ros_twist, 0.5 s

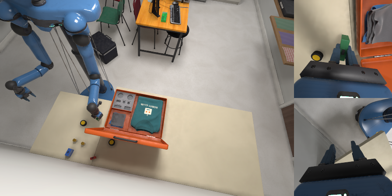R 413 -318 139, 0 0 -100, -87 50 0, 50. L 456 328 100, 0 0 -100, 35 94 0, 21. Base. Camera 794 766 1377, -43 -3 -90, -18 98 5

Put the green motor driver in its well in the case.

right_twist: {linear: {x: 0.000, y: 0.000, z: 0.000}, angular: {x: 0.00, y: 0.00, z: 0.00}}
right_gripper: {position: 0.050}
left_twist: {linear: {x: -0.054, y: 0.043, z: 0.034}, angular: {x: 0.00, y: -0.01, z: -0.53}}
left_gripper: {position: 0.000}
cmd_vel: {linear: {x: 0.000, y: 0.000}, angular: {z: 0.000}}
